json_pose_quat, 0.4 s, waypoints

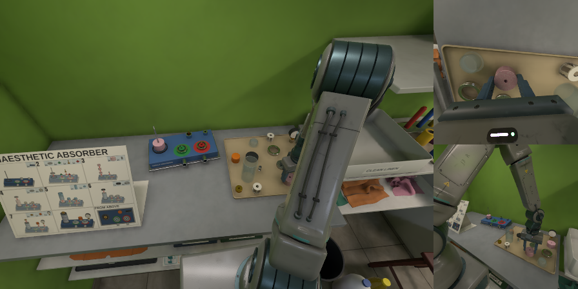R 411 -224 35, 0 0 -100, -13 99 0, 49. Base. Camera 2 139 723, 67 -10 -73, -15 -99 0
{"arm": {"position": [0.411, -0.224, 0.035], "rotation": [0.002, -0.064, 0.998, 0.001], "gripper": 0.049}, "base": [0.000, 0.000, 0.000]}

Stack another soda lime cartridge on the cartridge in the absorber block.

{"arm": {"position": [0.412, -0.224, 0.048], "gripper": 0.039}}
